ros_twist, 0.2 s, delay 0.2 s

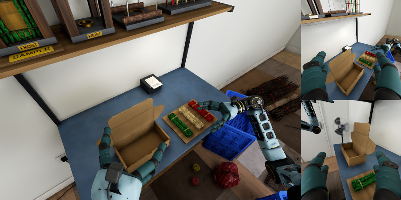R 447 -235 205, 33 93 -18, 94 -33 2, 112, tips 19 -66 131, 19 66 131, -19 66 131, -19 -66 131. L 406 148 424, 69 -68 -25, -72 -69 -11, 112, tips 19 66 131, 19 -66 131, -19 -66 131, -19 66 131. Base. Camera 259 197 743, 57 -37 -74, -54 -84 0

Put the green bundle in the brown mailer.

right_twist: {linear: {x: 0.000, y: 0.000, z: 0.000}, angular: {x: 0.00, y: 0.00, z: 0.00}}
right_gripper: {position: 0.112}
right_thumb: {thumb_x: 0.000, thumb_y: 0.000, thumb_z: 0.000}
right_index: {index_x: 0.000, index_y: 0.000, index_z: 0.000}
right_middle: {middle_x: 0.000, middle_y: 0.000, middle_z: 0.000}
right_ring: {ring_x: 0.000, ring_y: 0.000, ring_z: 0.000}
left_twist: {linear: {x: 0.001, y: -0.001, z: 0.002}, angular: {x: 0.00, y: 0.00, z: 0.00}}
left_gripper: {position: 0.112}
left_thumb: {thumb_x: 0.000, thumb_y: 0.000, thumb_z: 0.000}
left_index: {index_x: 0.000, index_y: 0.000, index_z: 0.000}
left_middle: {middle_x: 0.000, middle_y: 0.000, middle_z: 0.000}
left_ring: {ring_x: 0.000, ring_y: 0.000, ring_z: 0.000}
cmd_vel: {linear: {x: -0.009, y: 0.127}, angular: {z: 0.08}}
